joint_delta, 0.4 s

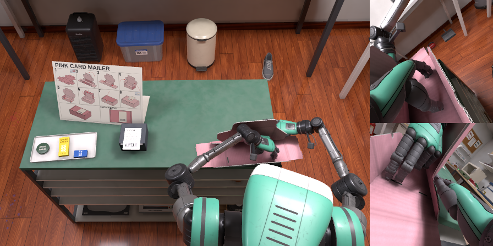R joints 61 26 -52 49 114 -69 -86, 595 -104 829, 4 38 -92, 10 92 38, 26, tips 53 106 72, 26 141 100, 4 153 102, -18 145 97, -39 122 85. L joints 59 22 -62 89 72 -67 -29, 479 -50 857, 0 1 -100, -13 99 1, 73, tips 15 -3 125, 24 -93 125, 6 -89 125, -10 -40 60, -21 -40 55. Torso joints 253. Base. Camera -268 216 2237, 55 6 -83, 8 -100 -2

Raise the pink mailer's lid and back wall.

R508497506494486538541507t509493505i500503496m500499501 L500492486486486495503505t500502499i500499500m500495500r500499502l500500501 T499 B500500500
